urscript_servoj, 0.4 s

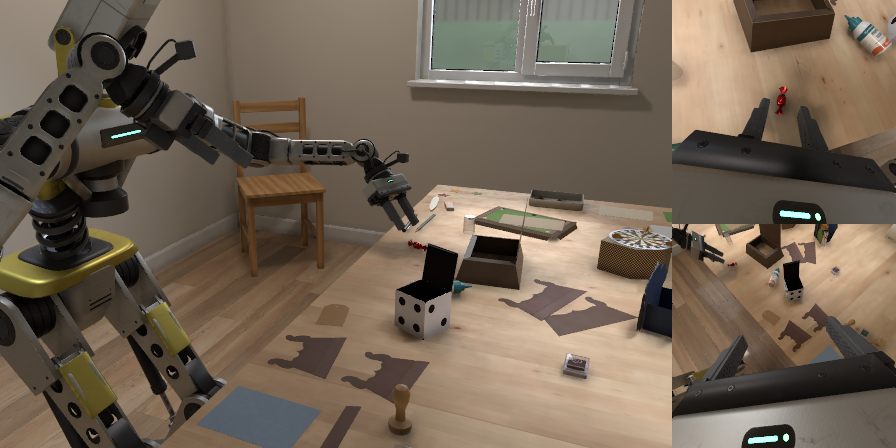R joints 69 48 -29 128 -94 89 11, 404 -116 335, 49 58 -66, 83 -54 14, 110. L joints 6 65 0 81 -88 55 -42, 500 490 59, 64 -30 -71, -42 -91 0, 40. Torso joints 326. Camera 890 -823 516, -38 87 -32, 92 40 0
servoj([1.1995, 0.8340, -0.5128, 2.2427, -1.6383, 1.5457, 0.1862]) # right
rq_move(0) # right
servoj([0.1074, 1.1317, -0.0030, 1.4083, -1.5303, 0.9655, -0.7245]) # left
rq_move(162) # left
set_torso([0.326])

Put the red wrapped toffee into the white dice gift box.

servoj([1.1992, 0.8332, -0.5132, 2.2418, -1.6384, 1.5456, 0.1857]) # right
servoj([0.1442, 1.1109, -0.0342, 1.3841, -1.5463, 0.9632, -0.7326]) # left
rq_move(172) # left
